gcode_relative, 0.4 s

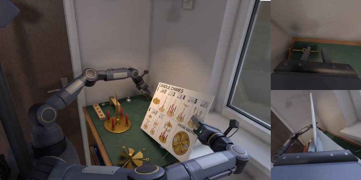R 646 -216 274, 18 98 1, 86 -16 -49, 3. L 785 408 86, 61 0 -80, -1 -100 0, 38. Base. Camera 133 -667 717, 40 80 -44, 90 -44 2

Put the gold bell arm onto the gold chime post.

T1 G91 G1 X0.0 Y0.0 Z0.0 A0.0 B0.0 C0.0 S0.0
T2 G91 G1 X0.1 Y33.5 Z7.2
